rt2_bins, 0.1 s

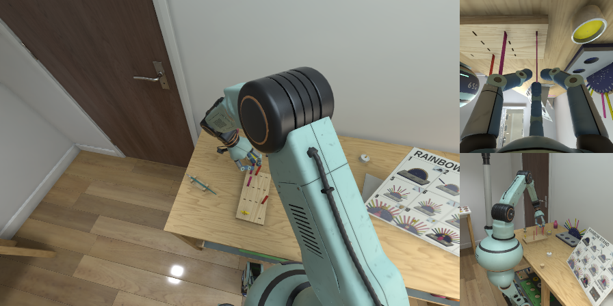R 412 206 117, -3 -60 -80, 84 -45 30, 16, tips 0 -16 147, 14 8 147, -14 8 146. Base. Head 12 57. Camera 37 225 756, 53 11 -84, 21 -98 0

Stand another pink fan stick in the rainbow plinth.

0 128 128 128 128 128 128 230 128 130 128 126 127 128 130 127 128 128 128 128 128 128
